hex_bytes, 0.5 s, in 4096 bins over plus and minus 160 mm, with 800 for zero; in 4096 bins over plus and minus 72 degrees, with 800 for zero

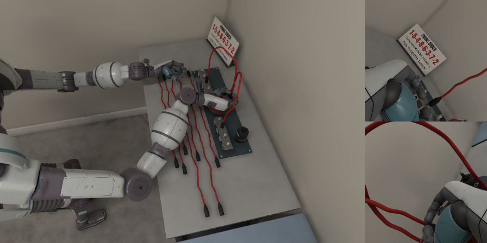R 249 883 717, 70 24 67, 66 15 -74, 0, tips 23 46 133, 28 71 136, 9 56 79. L 6 915 870, 88 24 -41, -39 -12 -91, 8, tips 24 -38 133, 26 -79 135, 9 -54 93. Base. Camera 1835, 0 85 53, 100 0 0

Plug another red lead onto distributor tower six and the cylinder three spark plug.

7AD80F813800800800FFF7FE80D7F3800800800800800800800800800800800800EF2800800800800800800800800800800800800
